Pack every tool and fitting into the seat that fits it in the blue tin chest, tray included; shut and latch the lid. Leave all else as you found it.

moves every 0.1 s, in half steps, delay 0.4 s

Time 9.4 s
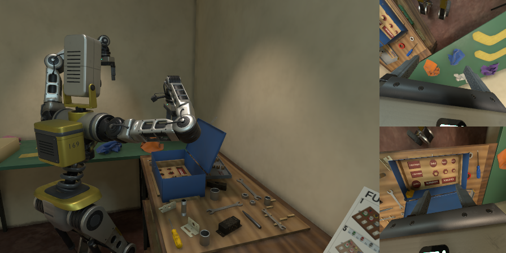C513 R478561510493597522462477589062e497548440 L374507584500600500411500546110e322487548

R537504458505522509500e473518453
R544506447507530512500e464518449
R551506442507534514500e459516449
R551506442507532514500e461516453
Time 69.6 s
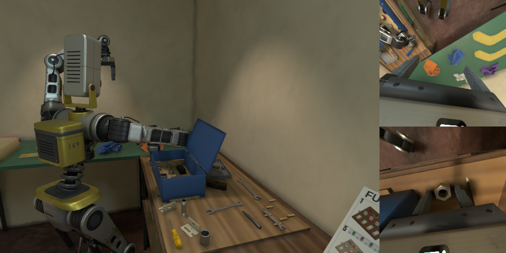C513 R444634568500600500466500594052e487575510 L374507584500600500411500546110e322487548

R500458500500500500490
R501430502
R500408500
R501396497500504500500
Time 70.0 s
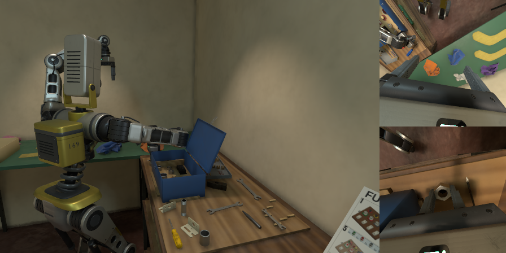C513 R444634568500600500466500594035e487575510 L374507584500600500411500546110e322487548

R504394495500510500500
R512400485500516500500
R525410466498520501500e524438472
R539438445498520501500e533448446
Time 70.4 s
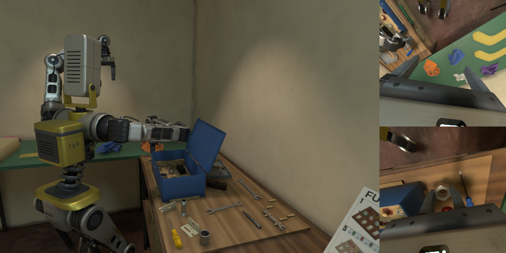C513 R444617568500600500467500594035e488568511 L374507584500600500411500546110e322487548

R552478427500520500500
R559514419500520500500
R559536419498520501500
R556548423497522499500
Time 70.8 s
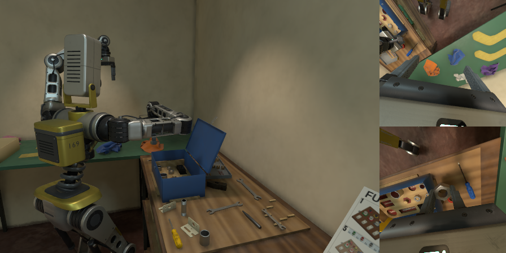C513 R448596563500600500479500598035e492557509 L374507584500600500411500546110e322487548

R555550424499522498500
R555552424500520500500
R555552424500520500500
R554554426500520500500
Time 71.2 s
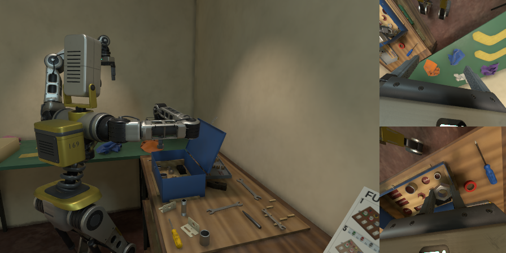C513 R461600545500600500494500600035e500556489 L374507584500600500411500546110e322487548

R551556430500520500500
R542556442500518500500
R528552463500512500500
R513538482499506498500
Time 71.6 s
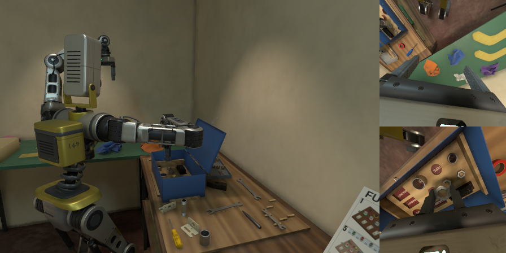C513 R473612528500600500511500599035e503559465 L374507584500600500411500546110e322487548

R503518494
hold
R500498500
hold
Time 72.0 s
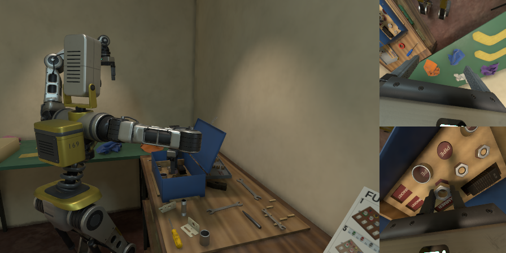C513 R481624517500600500522500598035e500559449 L374507584500600500411500546110e322487548

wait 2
R500502500
R500506500
R500510500
R500514500
R500518500
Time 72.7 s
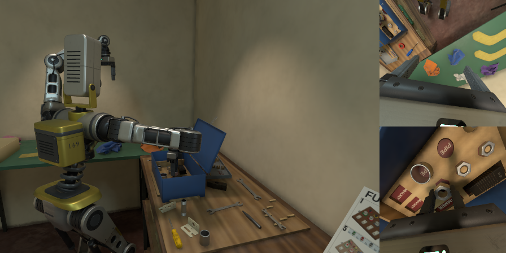C513 R481625517500600500522500598035e500559448 L374507584500600500411500546110e322487548

R500520500
R500516500
R500508500
hold
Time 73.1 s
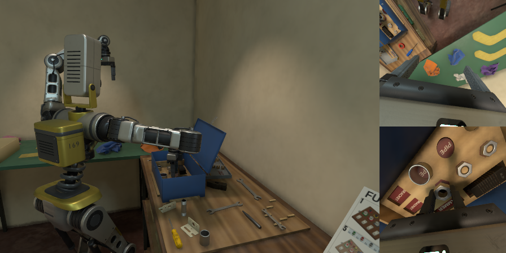C513 R481627517500600500522500598035e500560448 L374507584500600500411500546110e322487548

R500500500
hold
R500500500500500500540
R500500500500500500540
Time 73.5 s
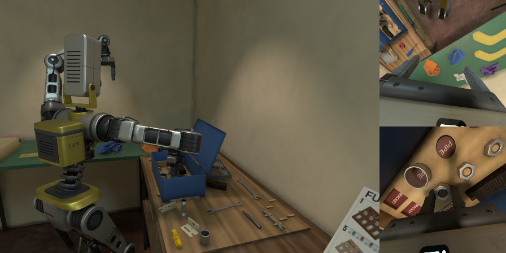C513 R481630517500600500522500598035e500561449 L374507584500600500411500546110e322487548

R500500500500500500540
R500500500500500500528
hold
hold
R500496500
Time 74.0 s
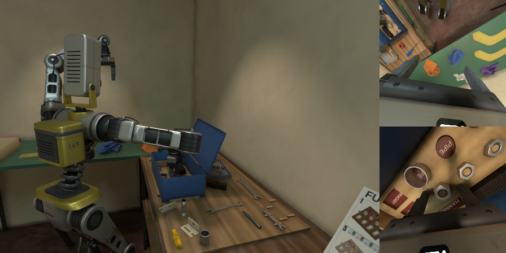C513 R481630517500600500522500598079e500561449 L374507584500600500411500546110e322487548

R500476500501508502500
R499452498501516502500
R500442496502526504500
R501442493501534506500
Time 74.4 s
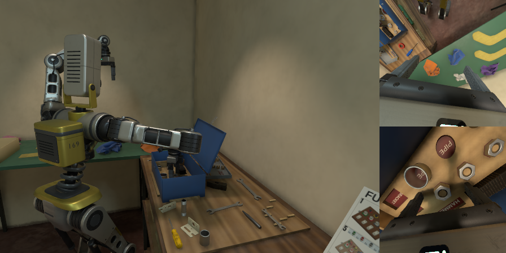C513 R481630517500600500522500598101e500561449 L374507584500600500411500546110e322487548

R504442486501536506500
R506444481501536506500
R508448473499536507500
R509452466499536507500
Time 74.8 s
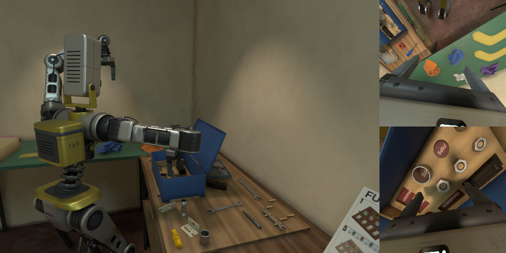C513 R481620516498600501537499593101e499559447 L374507584500600500411500546110e322487548

R510460459499536507500
R513468452499536507500
R516474449497536506500
R515482447497536506500e466496448
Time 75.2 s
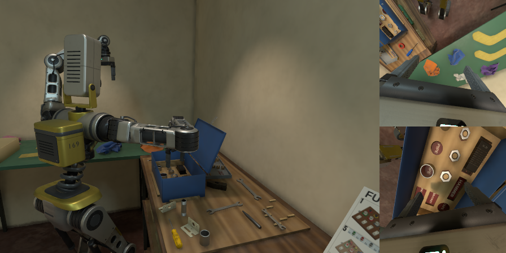C513 R482608511494600503561502579101e497555440 L374507584500600500411500546110e322487548

R516488444498536508500
R517494441498536508500
R517498441497536506500
R517500443497536506500
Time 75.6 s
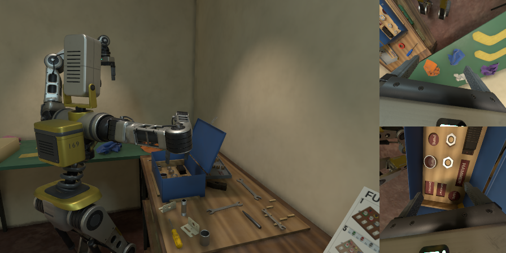C513 R486601499489599504582506556101e488552425 L374507584500600500411500546110e322487548

R517500443495536507500
R515500442496536509500
R517500441496536509500e455496467
R517500443495536507500e461500473
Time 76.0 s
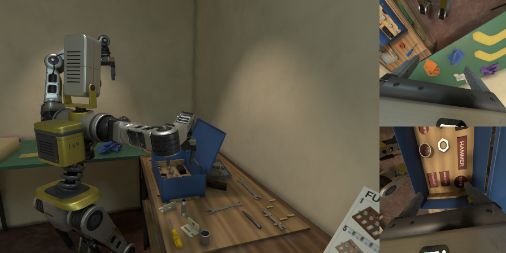C513 R489600488486599506593512534101e481551416 L374507584500600500411500546110e322487548

R520500444493536508500
R523502445493536508500
R526504446493536508500
R529504448493534508500
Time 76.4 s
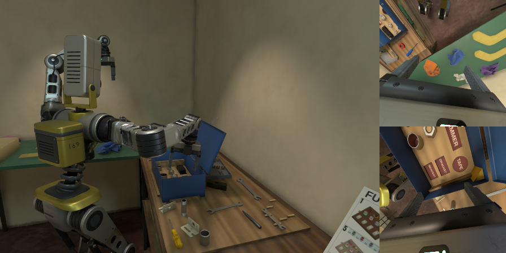C513 R493600475481598508598519507101e470549408 L374507584500600500411500546110e322487548

R535506454493534508500
R540510461493536508500
R547514468493536508500e515504508
R551516477491534509500
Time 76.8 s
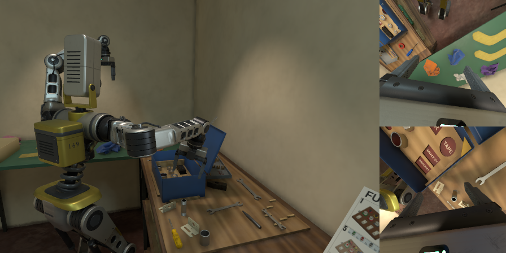C513 R499600462476597509594525475101e463547404 L374507584500600500411500546110e322487548

R554518487491534509500
R556518495491534509500
R556518502490534507500
R555520509489534508500
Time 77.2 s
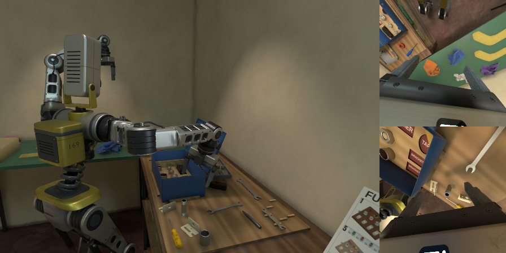C513 R509603454472595511581530450101e466547405 L374507584500600500411500546110e322487548

R554520517489534510500
R552520522491534509500
R550520526489534508500
R549520528489534508500
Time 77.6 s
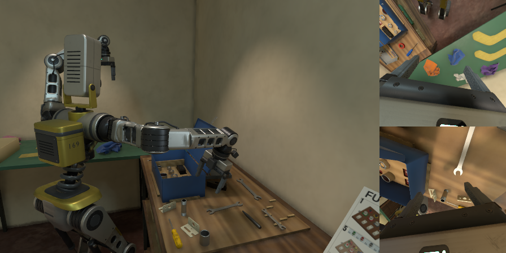C513 R519607454469594512565531431101e474547410 L374507584500600500411500546110e322487548

R544518536489534508500
R538518541489532508500
R528514549488532511500
R519512553488534511500
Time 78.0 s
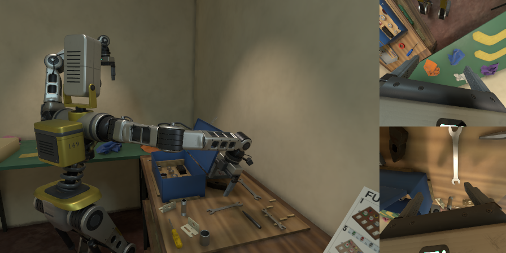C513 R531611459464592513542529414101e485549420 L374507584500600500411500546110e322487548

R506508558487534509500
R493504560487532509500
R486502559488532511500
R483502559488532511500
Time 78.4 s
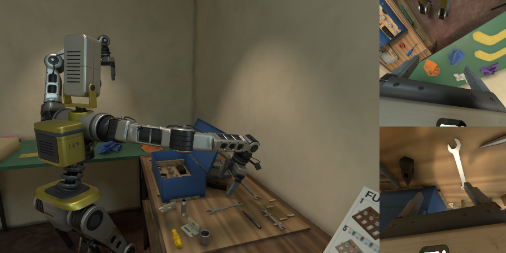C513 R538615469460591515516523404101e493554433 L374507584500600500411500546110e322487548

R482506559486532512500
R483510557486532512500
R485524544487528509500
R490534528490520507500
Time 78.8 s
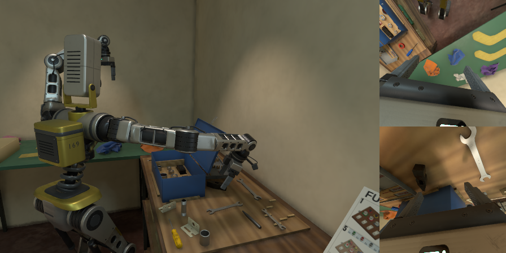C513 R537616482457589516490513401101e497556440 L374507584500600500411500546110e322487548

R495524512496512505500
hold
R500500500
hold
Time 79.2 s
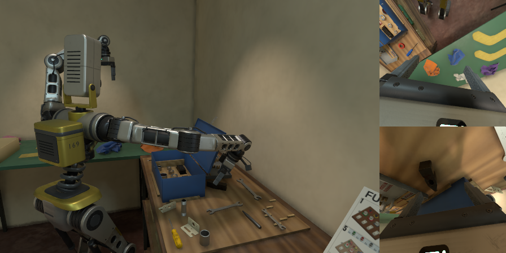C513 R533620493454587517468501405101e499559445 L374507584500600500411500546110e322487548

R500502500
R500516500
R500530500
R500538500
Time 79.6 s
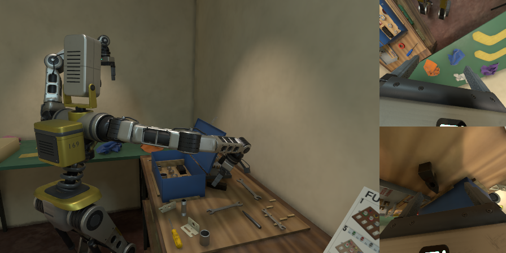C513 R533622494453586518464500407101e499560446 L374507584500600500411500546110e322487548

R500538500500498500500
R500530500
R500520500
R500510500
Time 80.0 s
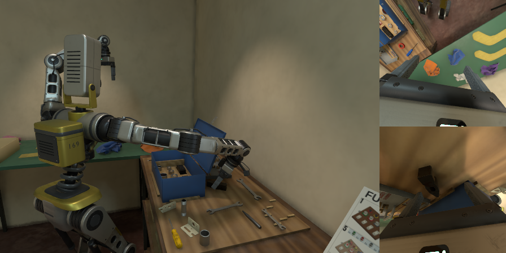C513 R533627494453586518465500406101e500561448 L374507584500600500411500546110e322487548

hold
hold
R500500500500500500460
R500500500500500500460
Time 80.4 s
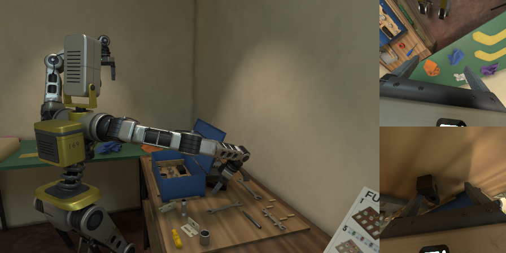C513 R533632494453586517465500406101e500562449 L374507584500600500411500546110e322487548

R500500500500500500460
R499500498500500500460
R500500500500500500460
R499500498498500501468
R501496497
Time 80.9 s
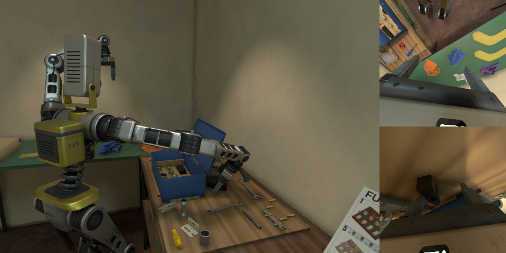C513 R533632494453586518465500406070e500563449 L374507584500600500411500546110e322487548

R502474495499504498500
R506450486499510498500
R516444458499518498500
R525454428499526498500
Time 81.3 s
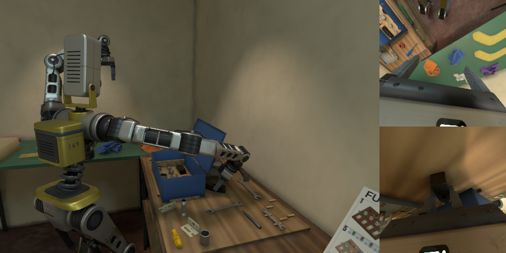C513 R533632494453586517465500406030e500563449 L374507584500600500411500546110e322487548

R528472408501530497500
R521488403501530497500
R495494405499530498500e464472433
R467496411497530499500e448466419
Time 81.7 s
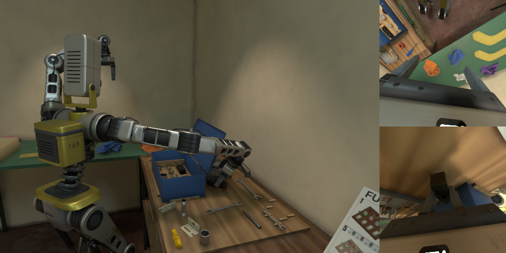C513 R535623487456587521456499410030e497558441 L374507584500600500411500546110e322487548

R438498429500530500500
R417496449501530502500
R405496462501530502500
R406498464503530501500
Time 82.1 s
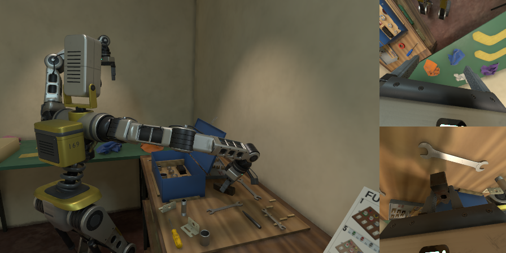C513 R537621467464588530436500423030e489551426 L374507584500600500411500546110e322487548

R422504455504530503500e418474448
R441512448502528504500e432488461
R470530461502522504500
R494542480501514502500
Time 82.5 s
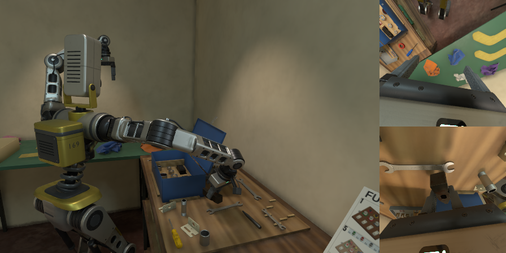C513 R521621456471588537422500438030e476543413 L374507584500600500411500546110e322487548

R503534494
R501518497
R499510498500500500500
R500508500
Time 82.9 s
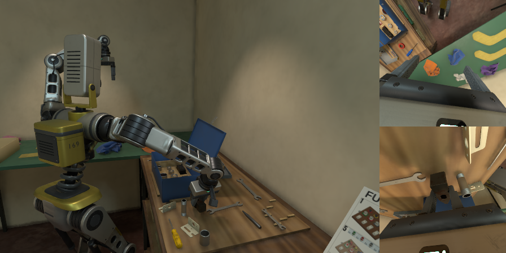C513 R508625447478587545410500456030e461540404 L374507584500600500411500546110e322487548

R500506500
R500500500
hold
hold
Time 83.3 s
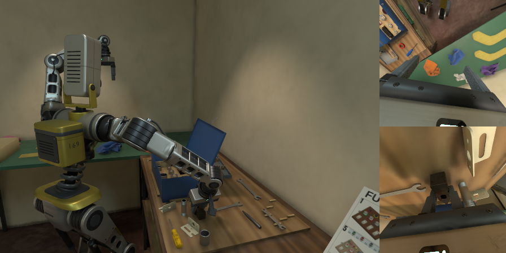C513 R508631446479587545409500458030e463542404 L374507584500600500411500546110e322487548

R500500500500500500510
R500500500500500500506
hold
hold
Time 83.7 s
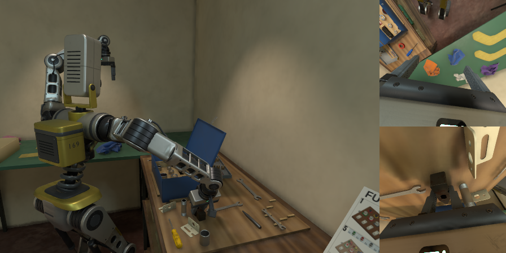C513 R508632446479587545409500458030e464542405 L374507584500600500411500546110e322487548

R500486500
R498462501
R498454501500494496500
R500468500500484487500
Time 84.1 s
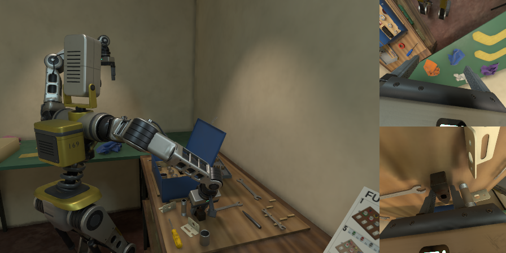C513 R508632446479587545409500458036e464543405 L374507584500600500411500546110e322487548

R500482500500478479500e477498490
R502490499499474478500
R502492499498472479500
R502492499497472477500
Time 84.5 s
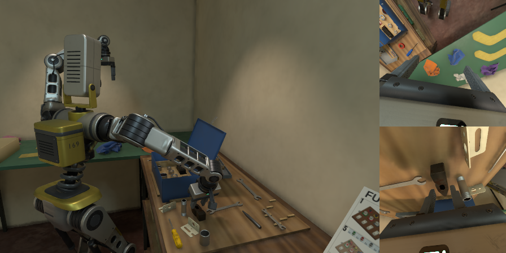C513 R508625446480587544411502455036e461539404 L374507584500600500411500546110e322487548

R503492501497472477500
R500492500496472480500
R500492500496472480500
R502492499496472480500
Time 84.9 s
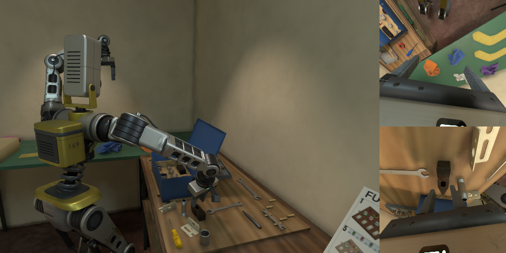C513 R509622446488591539425517436036e456538402 L374507584500600500411500546110e322487548

R502494499494472480500e483500493
R500494500494470480500
R500492500494470480500
R500492500492472481500
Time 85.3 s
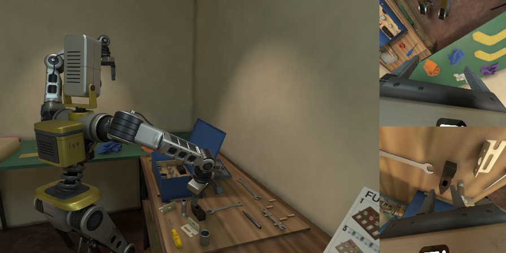C513 R509621446494594535442525422036e454537402 L374507584500600500411500546110e322487548

R499492503492472481500
R498492501491470482500
R500492500491470482500
R499494503491470482500
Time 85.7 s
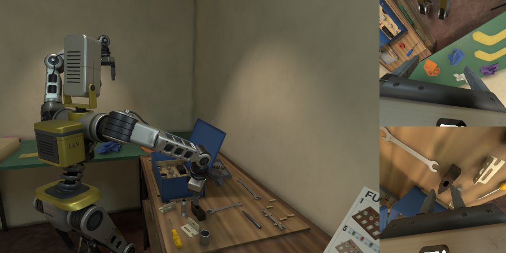C513 R509619446502596529468528409036e450536400 L374507584500600500411500546110e322487548

R498494501489470483500e489498497
R498494501489470483500
R497498504489470483500
R499502503488470486500
